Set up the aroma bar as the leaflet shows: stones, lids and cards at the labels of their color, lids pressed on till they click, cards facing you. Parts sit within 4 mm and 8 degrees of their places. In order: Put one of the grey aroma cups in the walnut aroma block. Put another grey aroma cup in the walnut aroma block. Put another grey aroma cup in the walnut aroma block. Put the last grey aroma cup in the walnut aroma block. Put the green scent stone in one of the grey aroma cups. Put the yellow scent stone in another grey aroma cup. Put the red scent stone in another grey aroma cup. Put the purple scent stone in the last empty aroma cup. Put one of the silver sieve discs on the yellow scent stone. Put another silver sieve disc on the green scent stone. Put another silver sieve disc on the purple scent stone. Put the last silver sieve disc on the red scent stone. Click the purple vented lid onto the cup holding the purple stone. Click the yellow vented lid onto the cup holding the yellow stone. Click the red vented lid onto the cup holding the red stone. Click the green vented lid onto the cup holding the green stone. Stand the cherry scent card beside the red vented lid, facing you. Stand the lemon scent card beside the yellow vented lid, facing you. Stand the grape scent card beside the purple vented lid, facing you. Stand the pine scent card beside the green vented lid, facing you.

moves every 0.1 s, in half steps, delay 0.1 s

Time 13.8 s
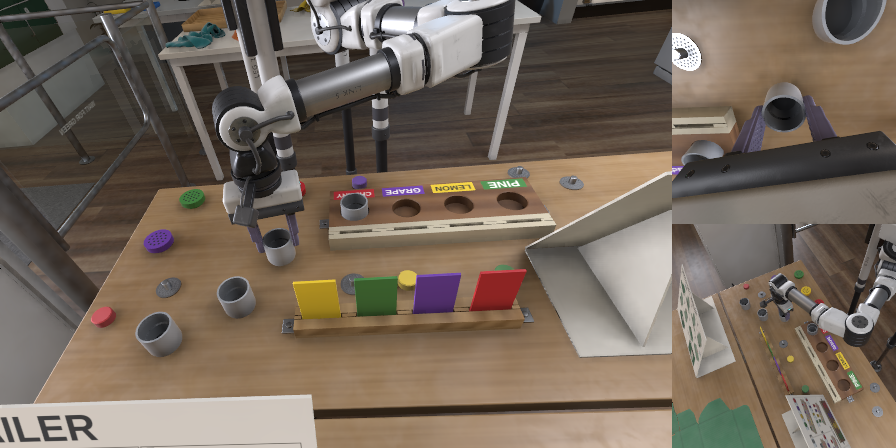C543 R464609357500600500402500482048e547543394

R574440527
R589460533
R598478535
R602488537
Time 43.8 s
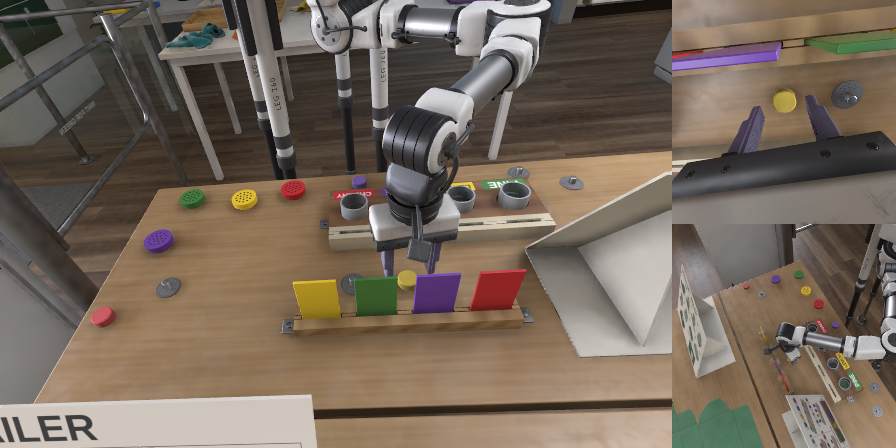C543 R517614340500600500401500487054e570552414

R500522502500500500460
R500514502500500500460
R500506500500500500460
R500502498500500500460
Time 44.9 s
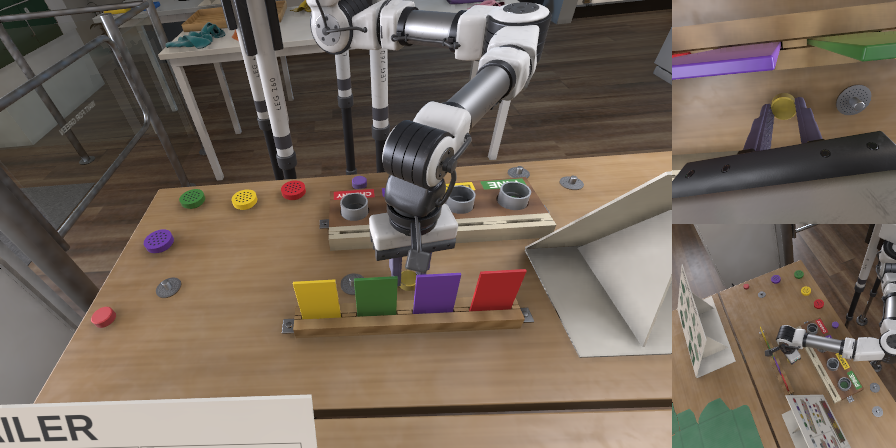C543 R517618340500600500401500488028e570554414

R521446529
R537444548
R548450563
R553460570
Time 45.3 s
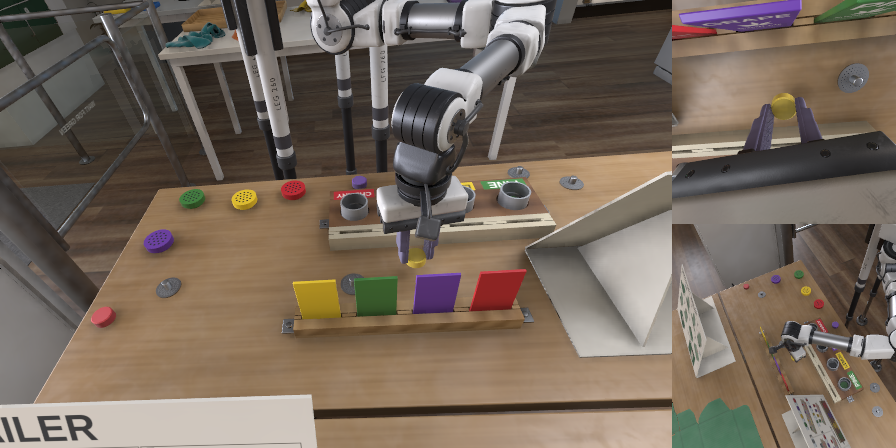C543 R521608346500600500401500487028e574549420

R558470575
R558476577e537494591
R558480577e530498590
R558484573500498500500e524500589
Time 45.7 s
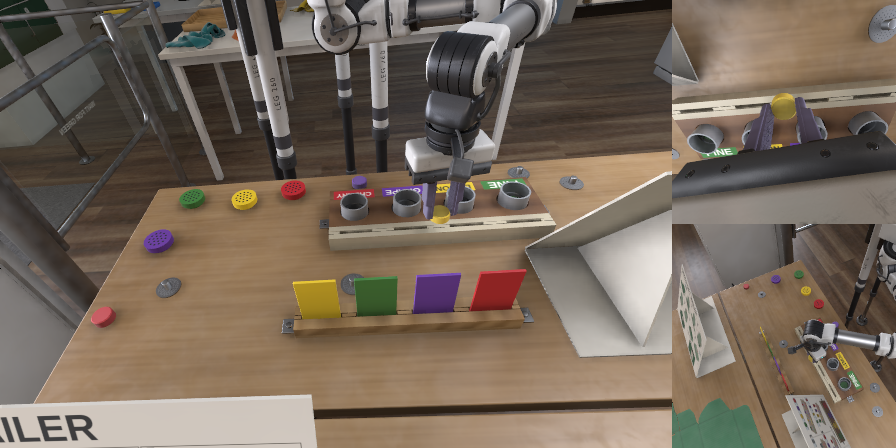C543 R533601361500600500401500487028e582545438

R550494564
R540504554
R524516534502500500500
R511522514
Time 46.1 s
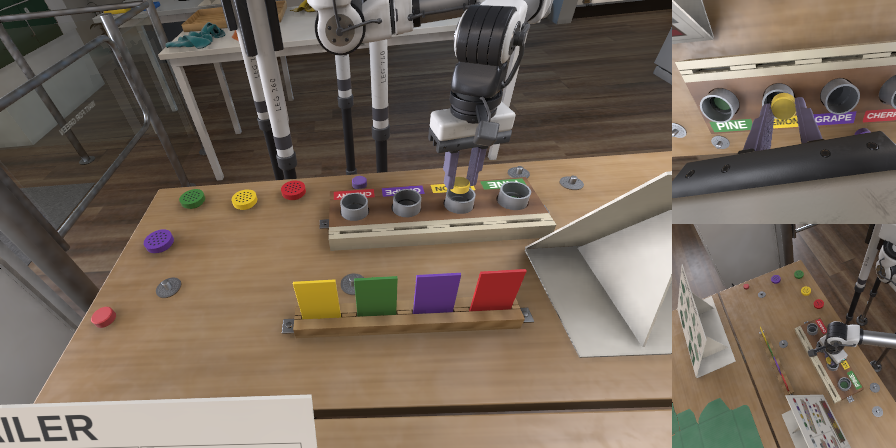C543 R544599375500600499401500487028e587546456

R503516504
hold
hold
hold
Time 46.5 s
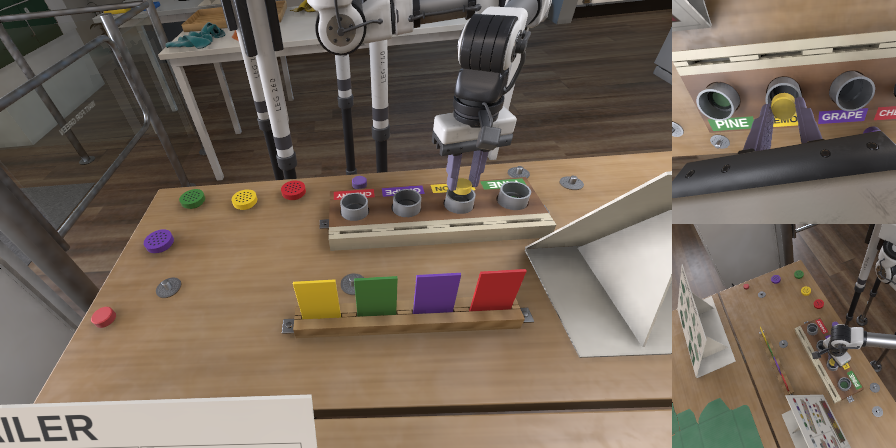C543 R545602377500600500401500486028e587547458

R502508500
R502514500
R500518500
R500518500500500500515
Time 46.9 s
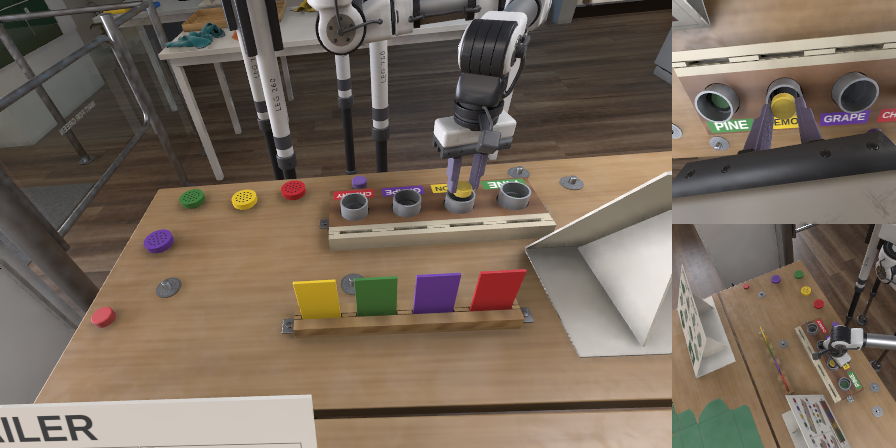C543 R546604377500600500401500486028e587548458

R500512500
R500506500
hold
hold
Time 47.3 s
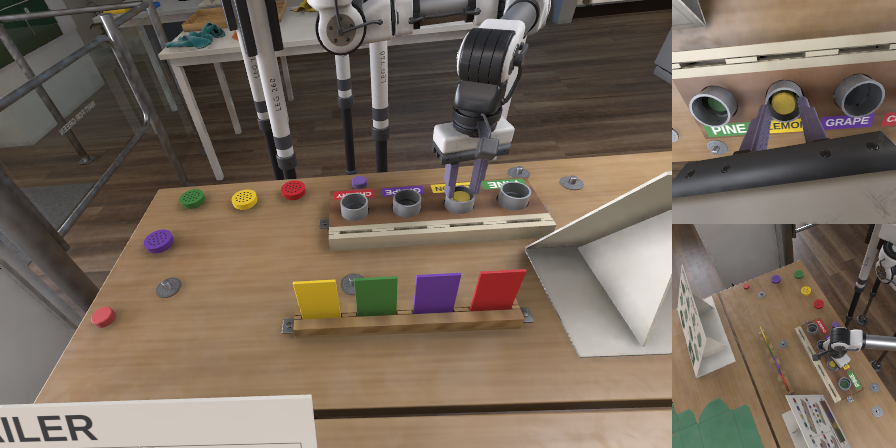C543 R546607377500600500401500486042e587549458

hold
hold
hold
R487484496
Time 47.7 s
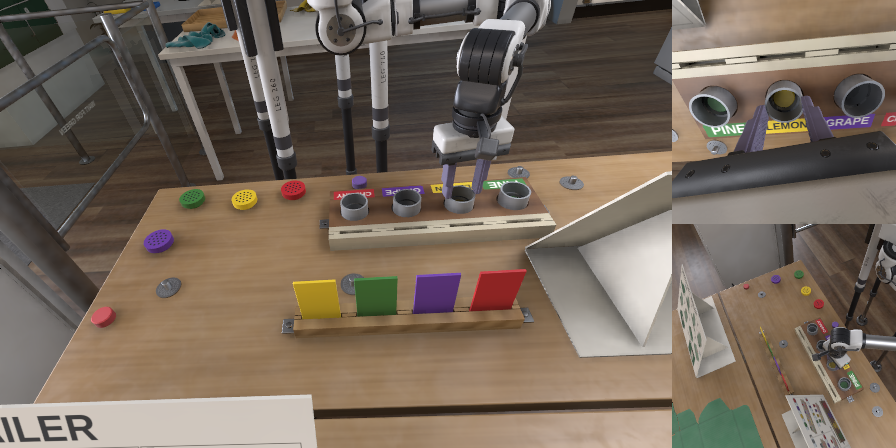C543 R546607377500600500401500486043e587549458

R470470491
R442470480
R414480473500500500510
R397490468
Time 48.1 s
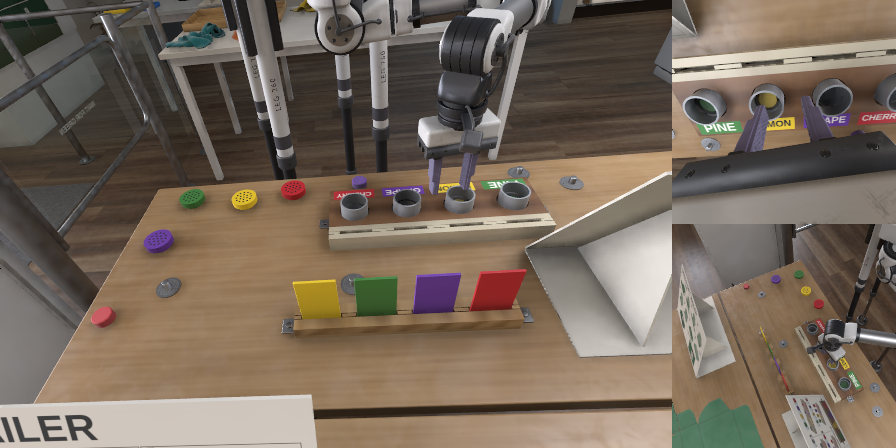C543 R537601374500600500401500486043e586547453

R393498468
R395504468
R395506468
R392506466
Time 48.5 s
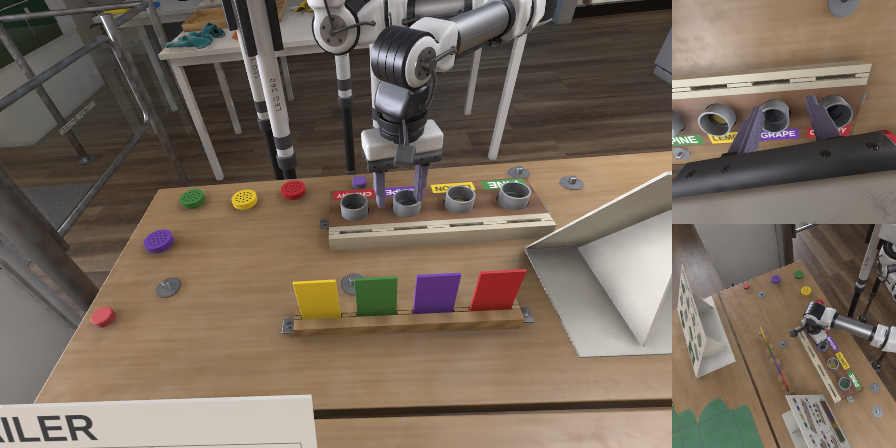C543 R514601368500600500401500486053e580544433

R392504466
R394504466
R395504468500500500500
R395506468
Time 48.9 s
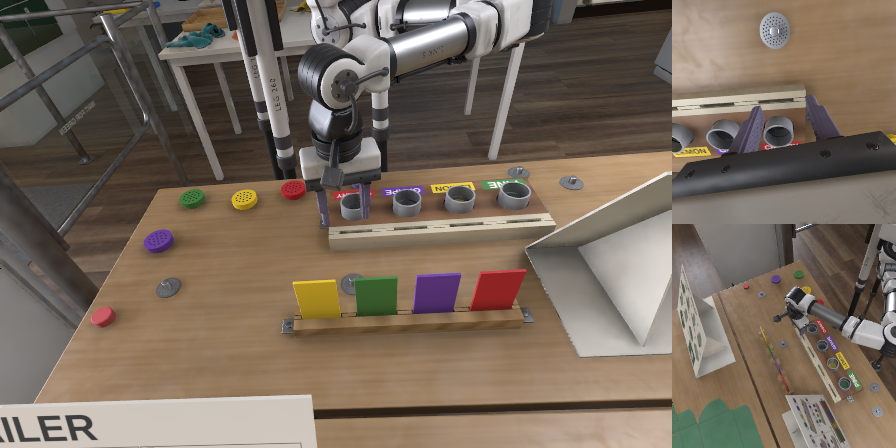C543 R491602360500600500401500486053e568543413

R393506468
R392504466e418510429
R394504466
R395506468
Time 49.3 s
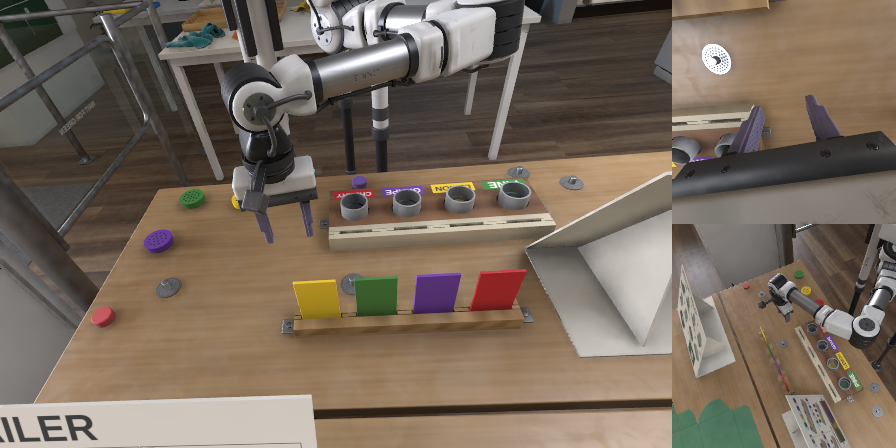C543 R467603354500600500401500486053e551544396

R393506468
R392506466
R394504466
R395504468
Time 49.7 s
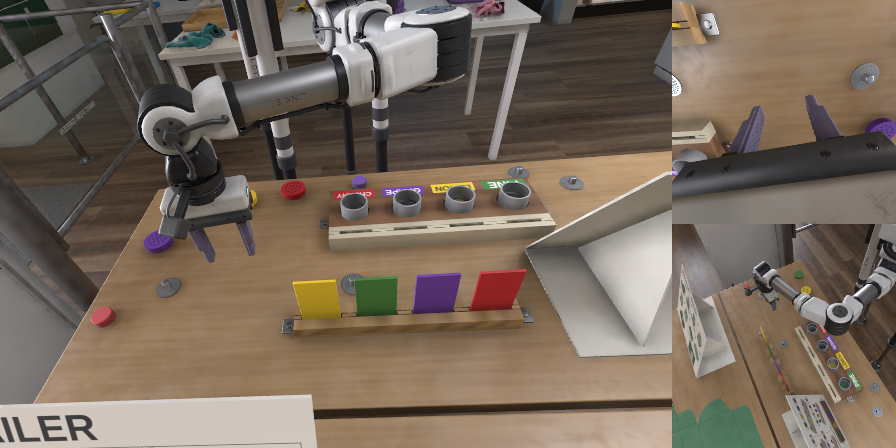C543 R444605347501600501401501486053e530545384

R395506468
R394506466
R394504466
R394506466
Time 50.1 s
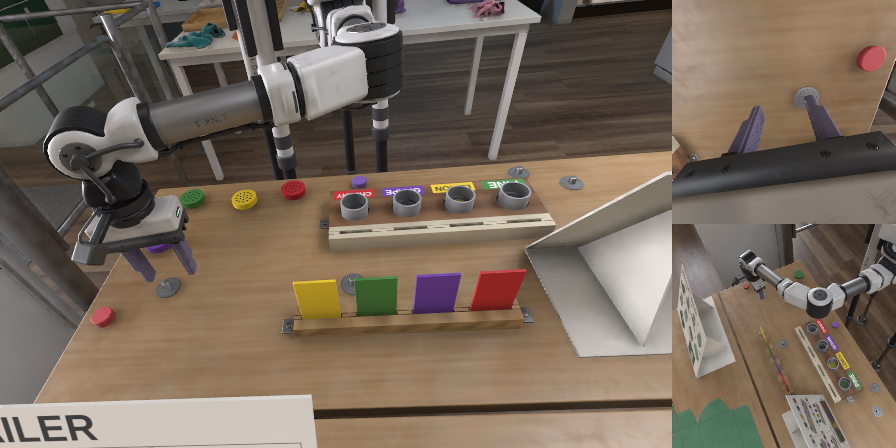C543 R422606340501600501401501486053e507546378

R394510466
R403516469
R416520474
R444524480
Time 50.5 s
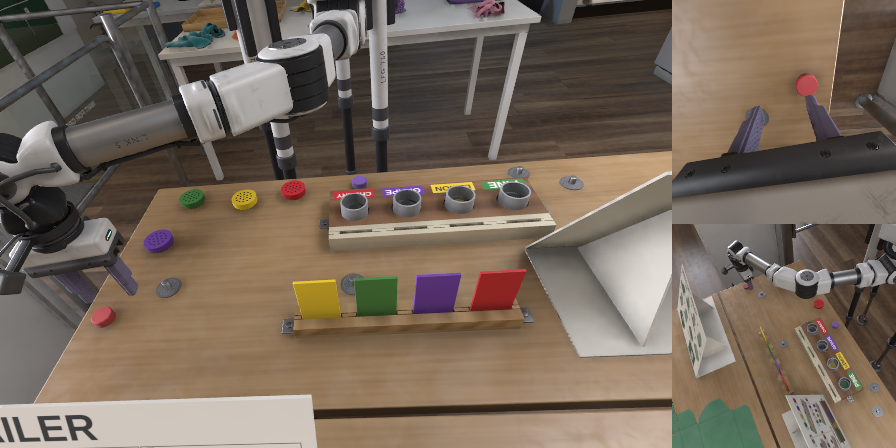C543 R400608333501600501401501486053e480549379

R469526487
R489520494
hold
hold
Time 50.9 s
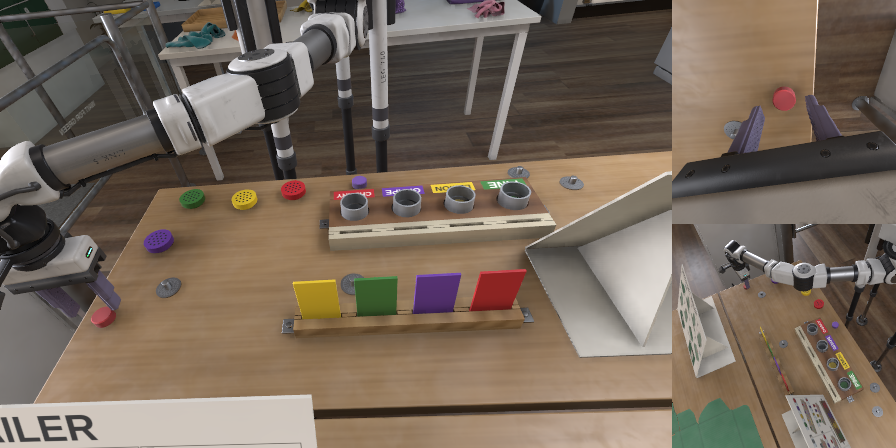C543 R394613331501600500401501486053e469552382

R502498498
R502500498
R500512498
R500522498
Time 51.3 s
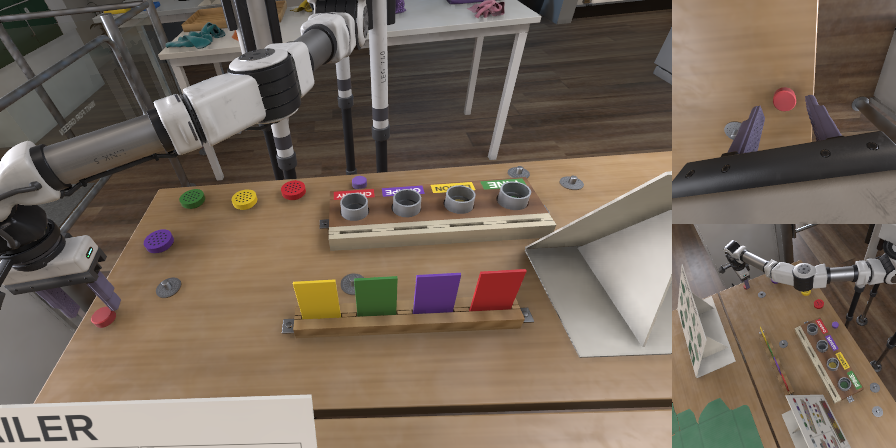C543 R394613331500600500401500486053e469552382

R500524500
R500520500500500502460
R500514500500500502460
R500506500500500500460
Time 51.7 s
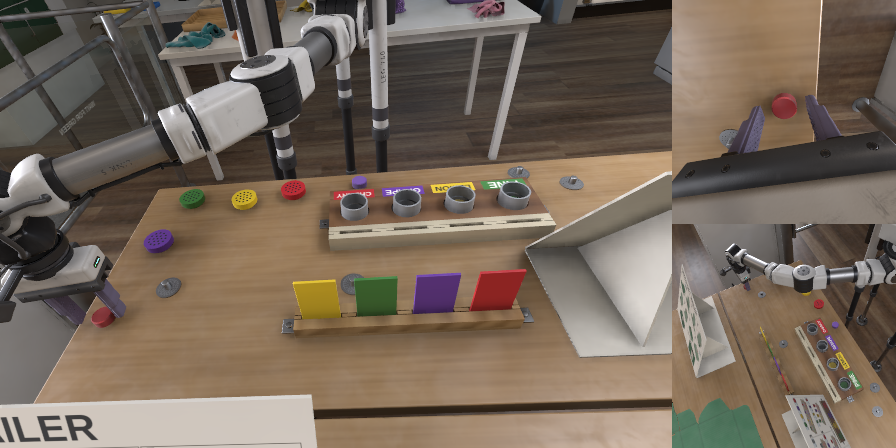C543 R394618331500600500401500486053e469554382

hold
R500500500500500500462
hold
hold
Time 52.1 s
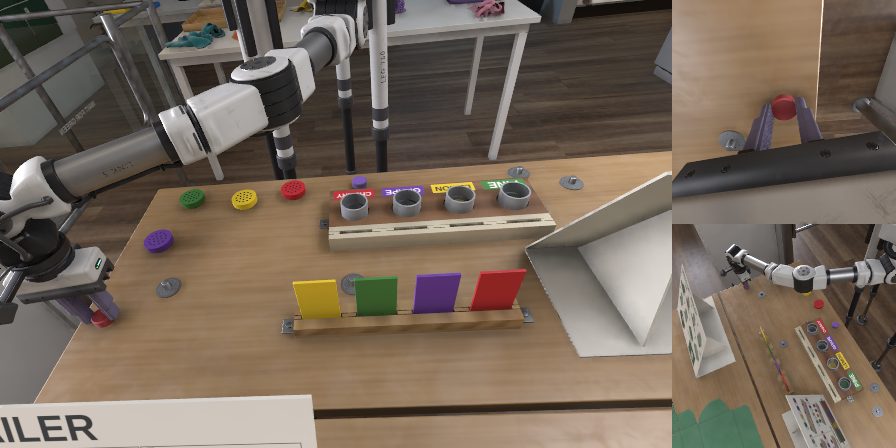C543 R394618331500600500401500486029e469555382

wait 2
R511482504
R524464512
R553458523
R577464535
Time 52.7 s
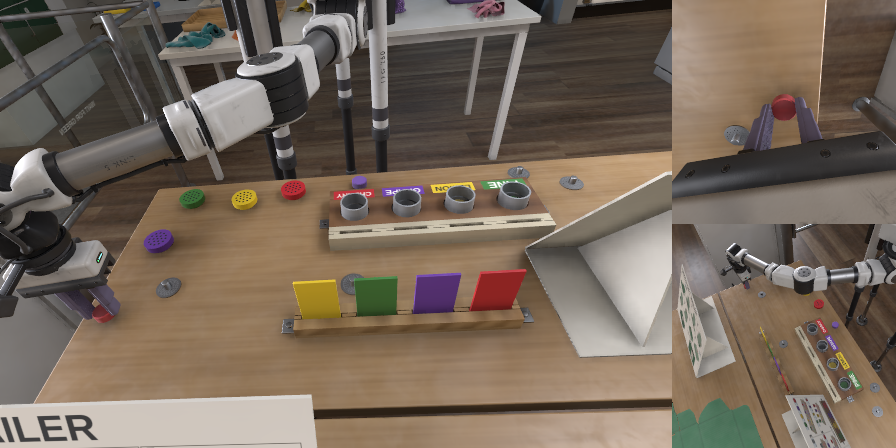C543 R396614332500600499401500486028e473553381

R593472540
R597480544
R597484544
R597484544
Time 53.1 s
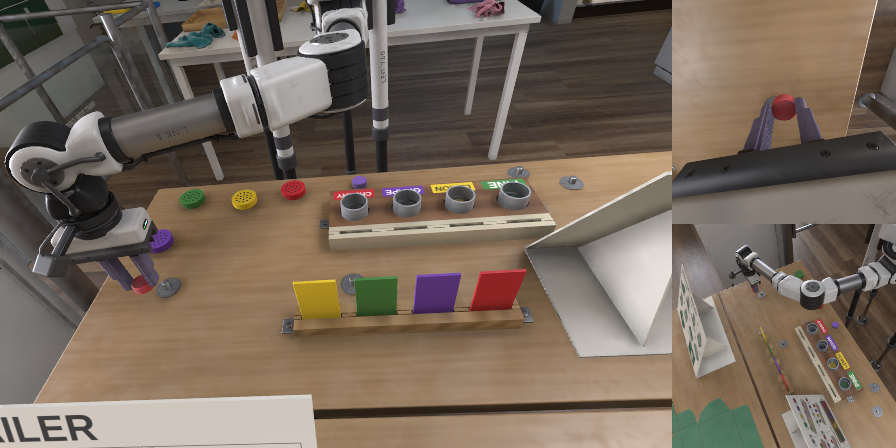C543 R414608340499600499401499487028e498548378

R597486544
R599486543
R599486543502498498500
R597486544
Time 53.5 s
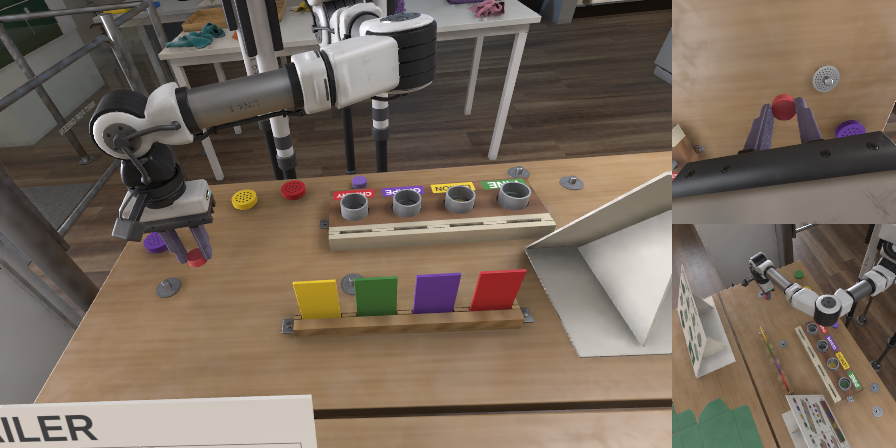C543 R435605349499600499401499486028e521544381

R598486546
R598486546e594498546
R597486544
R597488544
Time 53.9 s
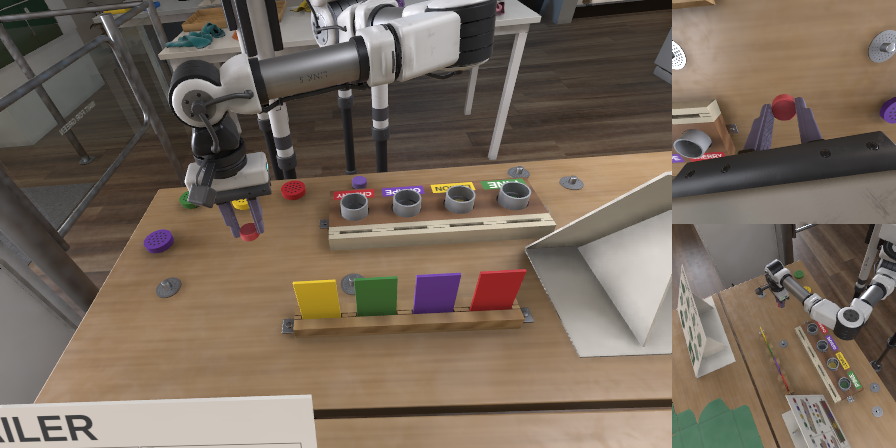C543 R456602359500600499401500486028e541542390

R597486544
R597486544
R597488544
R595494542
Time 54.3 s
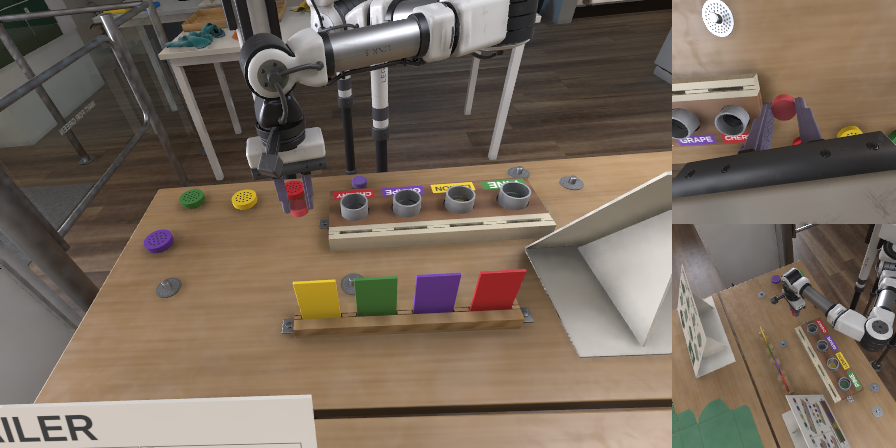C543 R476599368500600500401500486028e560541404

R584500538
R568508530
R544518519
R522524508
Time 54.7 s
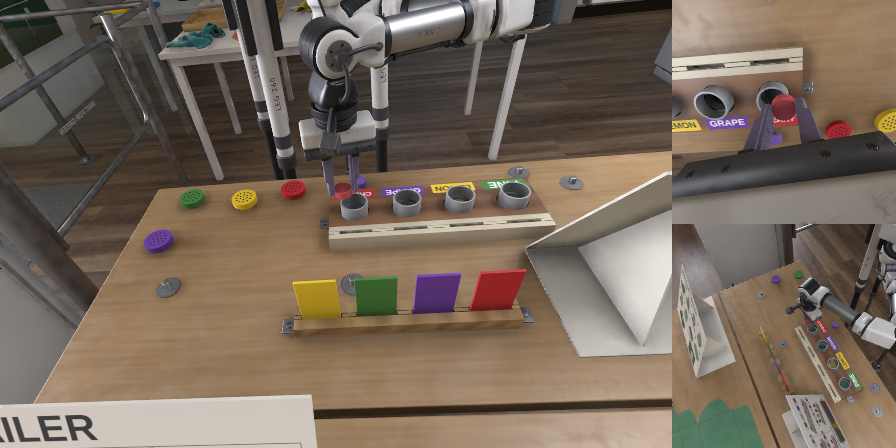C543 R494599376500600500401500486028e574543421

R507518503
hold
R500500500
hold
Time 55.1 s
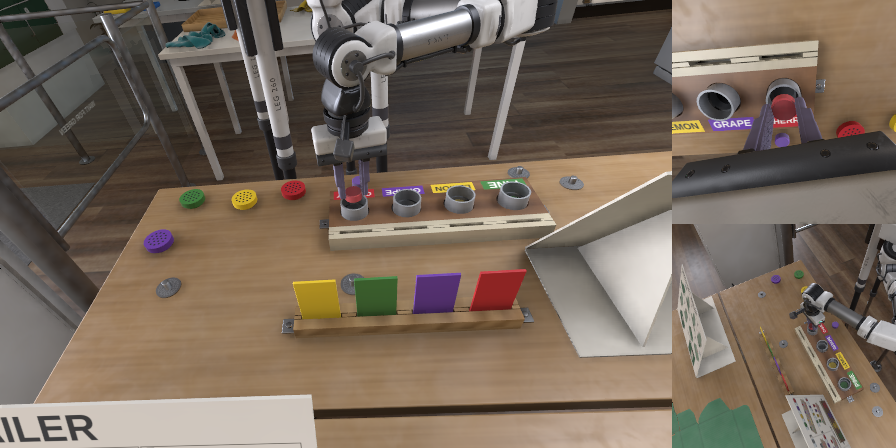C543 R497602377500600500401500486028e575544424

hold
R500506500
R502514500
R500520500
R500520500500500500515
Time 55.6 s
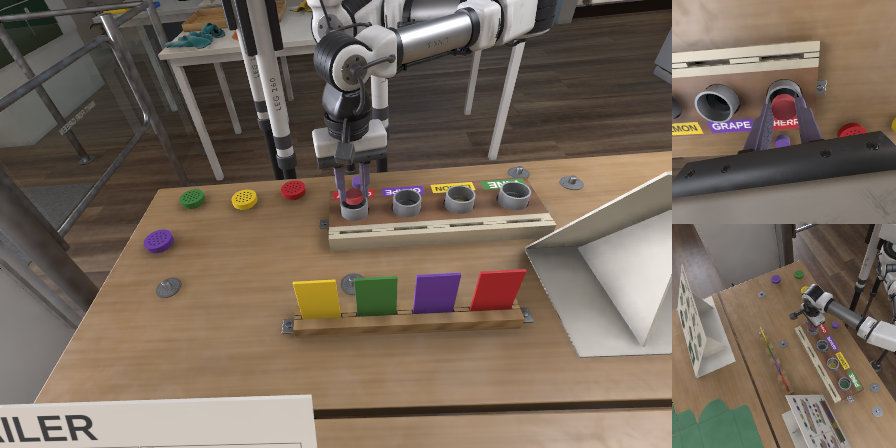C543 R497604377500600500401500486028e576545424

R500512500
R500506500
hold
hold
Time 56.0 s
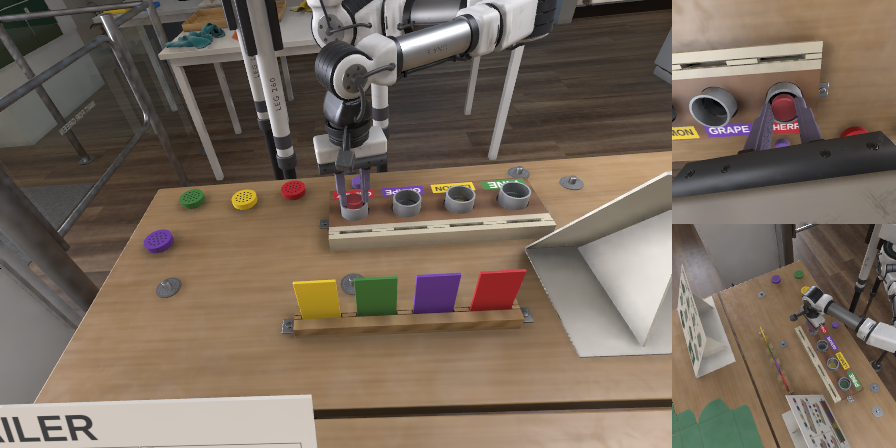C543 R497607377500600500401500486028e576546423

hold
hold
hold
hold
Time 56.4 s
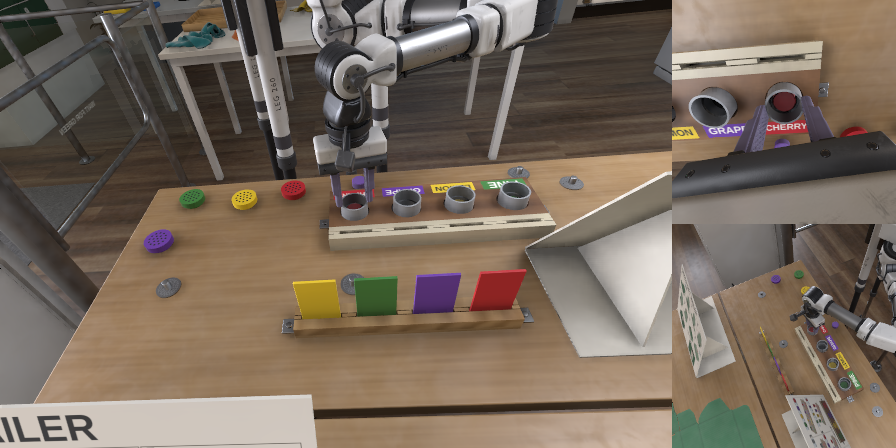C543 R497607377500600500401500486043e576546423

hold
R501488506500500500510
R501478516
R499480539
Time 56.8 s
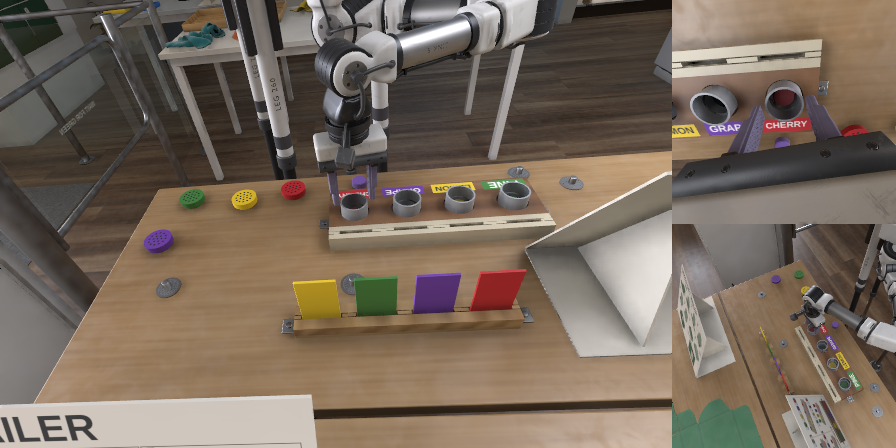C543 R497605378500600500401500486053e576546424

R498492559
R499508565
R500520557
R498526537
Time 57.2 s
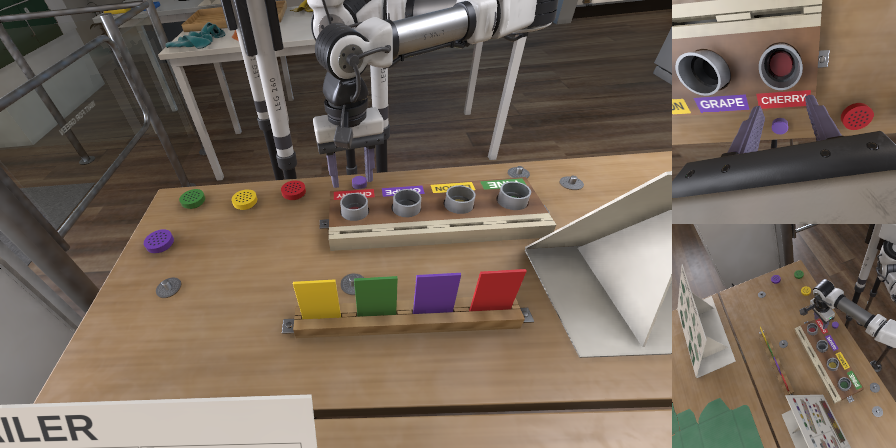C543 R497604390500600500401500486053e579545429

R499526518
R499516506
hold
hold
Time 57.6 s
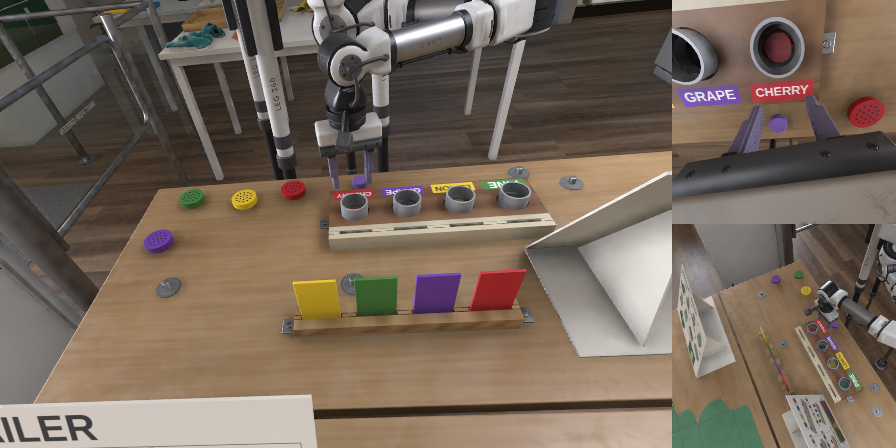C543 R497609394500600500401500486053e580547431

B499501500
B493506500
B483514500
B474520500
B474520500
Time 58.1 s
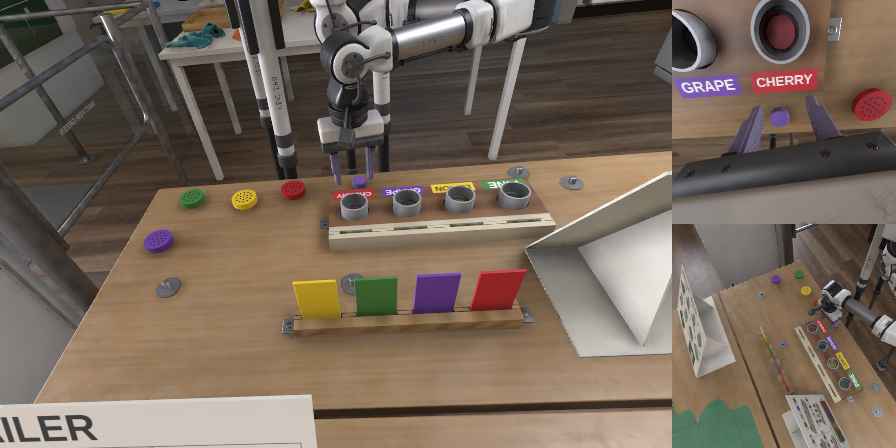C543 R499609399500600500401500486053e581547435

B483513500
hold
hold
R500502498
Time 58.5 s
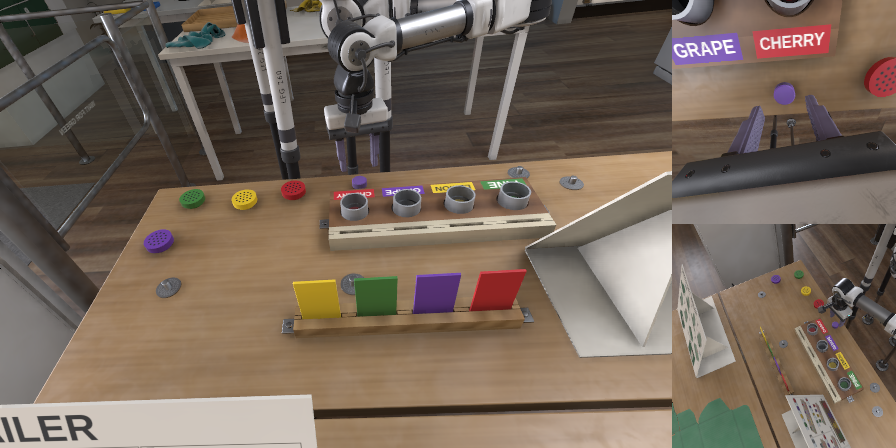C543 R501609407500600500401500486053e584547445

hold
hold
hold
R500520502
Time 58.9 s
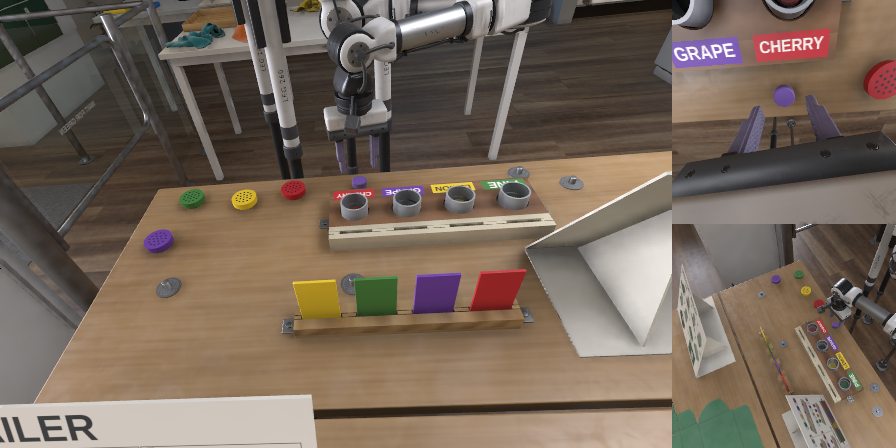C543 R501609407500600500401500486053e583547444

R501540504
R500546502
R500538500500500500460
R500522500500500500460
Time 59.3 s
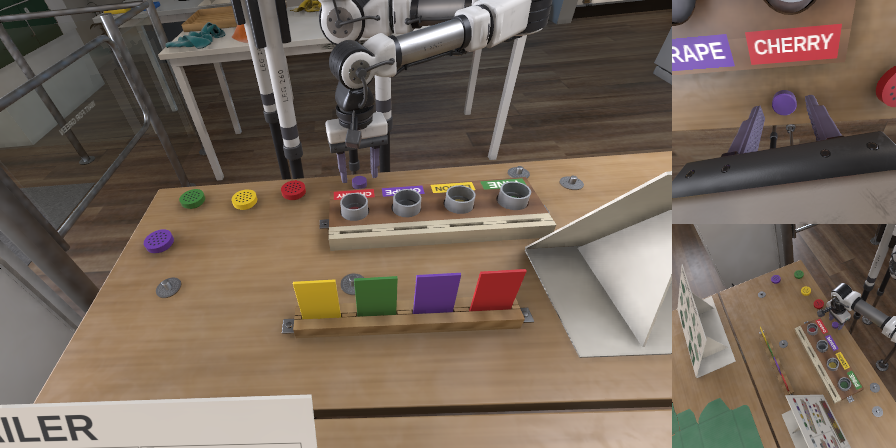C543 R501616407500600500401500486053e584550444

R500508498500500500460
R500502500500500500460
R500500500500500500470
hold
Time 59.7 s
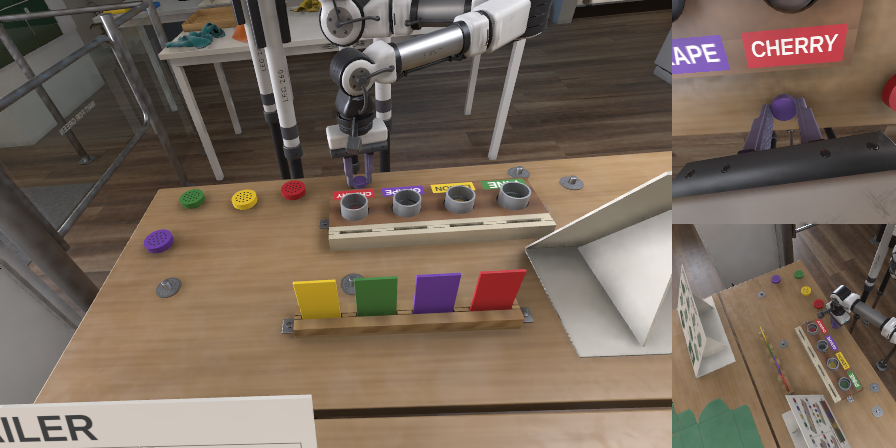C543 R501618407500600500401500486029e583551444

hold
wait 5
R502480498
R505458493
R518440474
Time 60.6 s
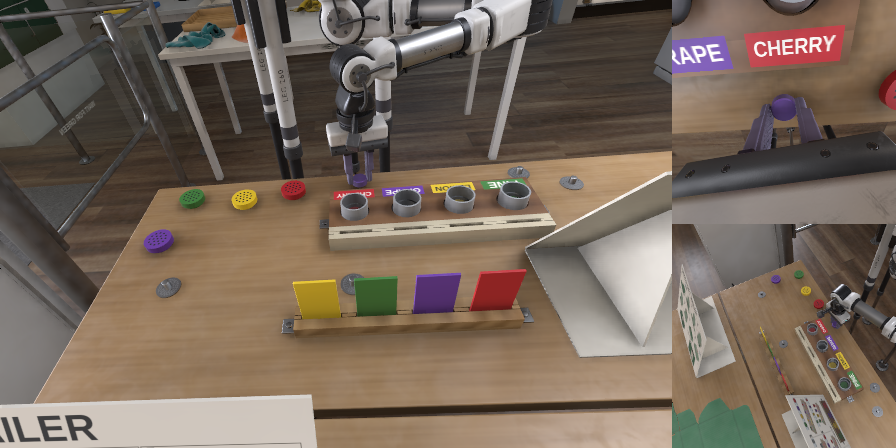C543 R501615407500600500401500486029e583550444

R531432456
R542438440
R550454430
R553468423
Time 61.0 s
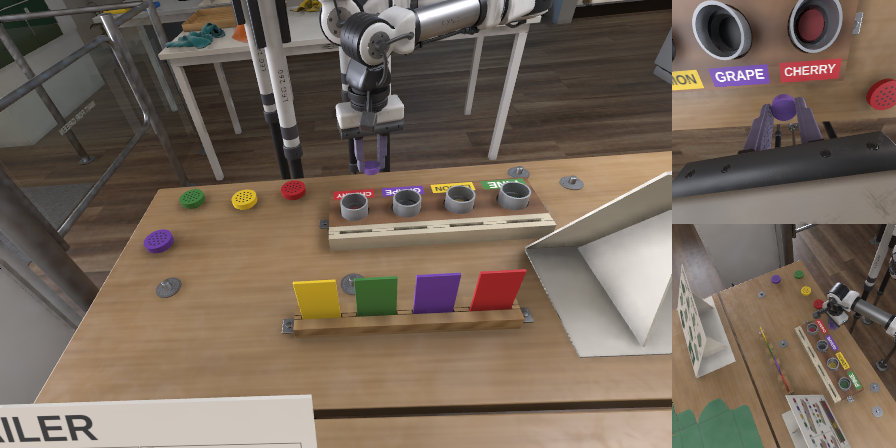C543 R508602396500600501401500486029e584544446

R553476421
R549488430
R541502444
R524516465
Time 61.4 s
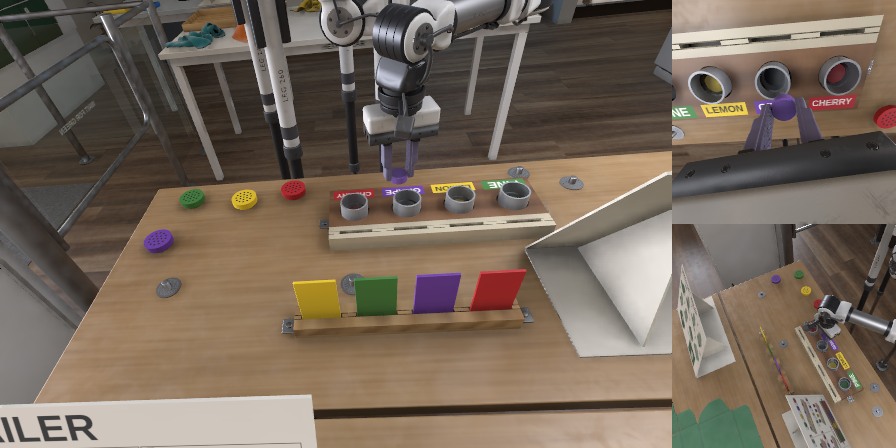C543 R519598381500600501401500486029e583543445

R509522484
R503516495
hold
hold
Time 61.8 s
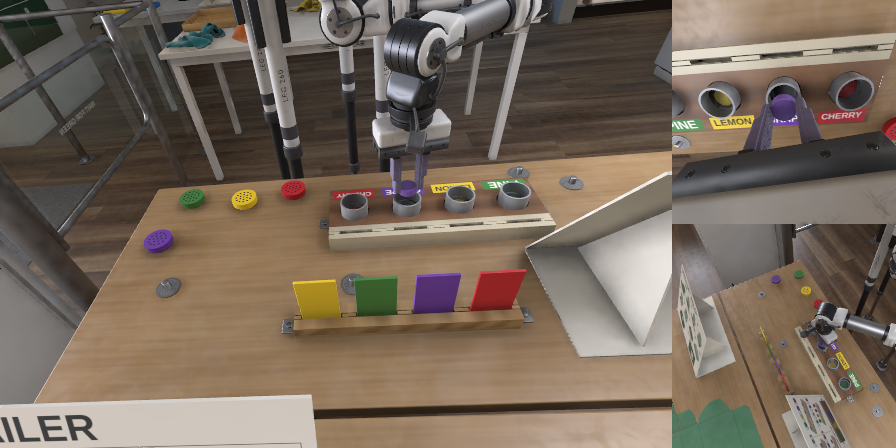C543 R521602377500600500401500486029e583545444

hold
R500506500
R500514500
R500522500
R500524498500500500515
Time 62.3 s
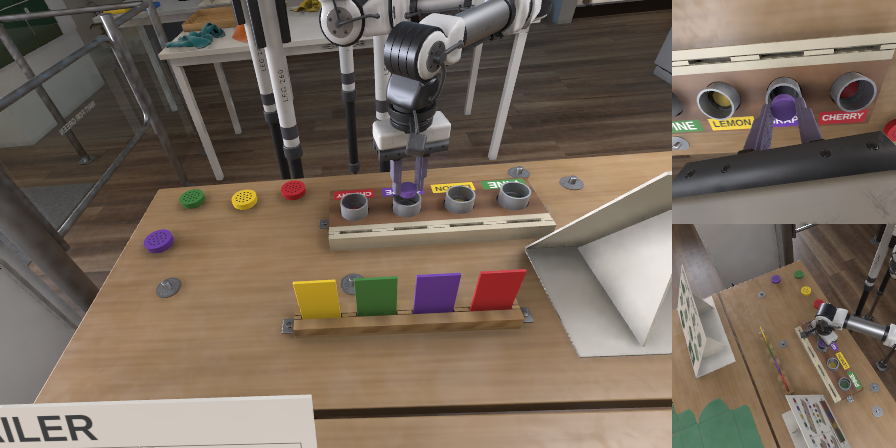C543 R521603378500600500401500486029e583545444

R500516500
R500508500
R500502500
hold
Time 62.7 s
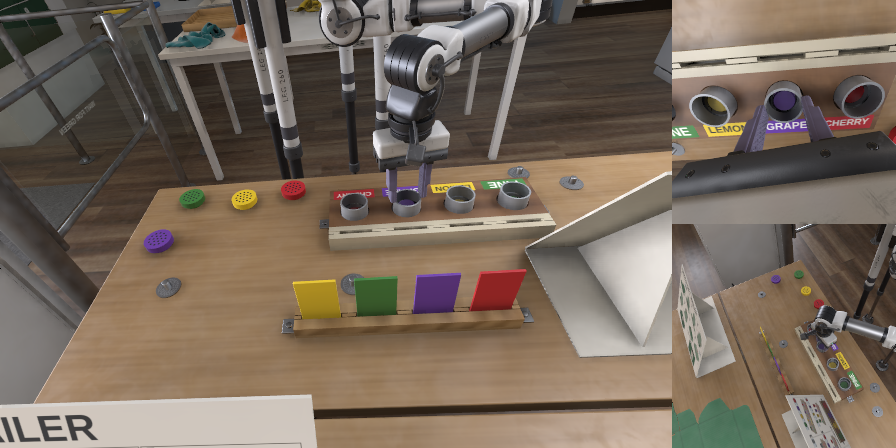C543 R521607377500600500401500486044e583547444

hold
hold
R494484491
R484472478
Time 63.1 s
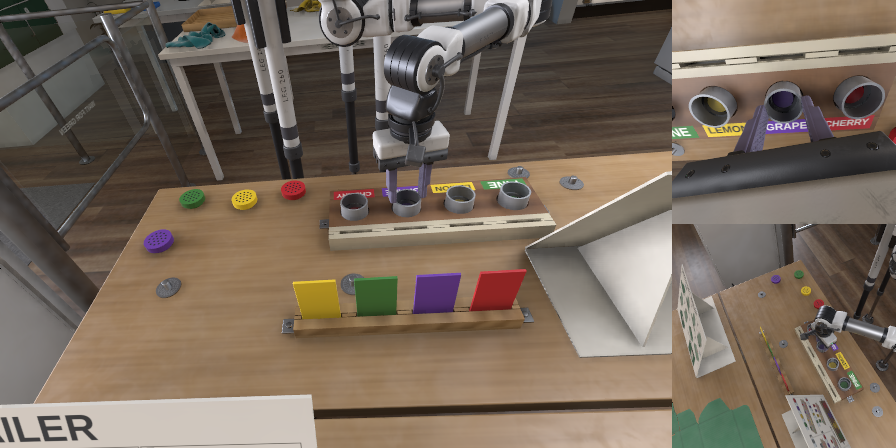C543 R521607377500600500401500486044e583547444

R466474455
R451484432498500500490
R442496417
R438506416500500500500
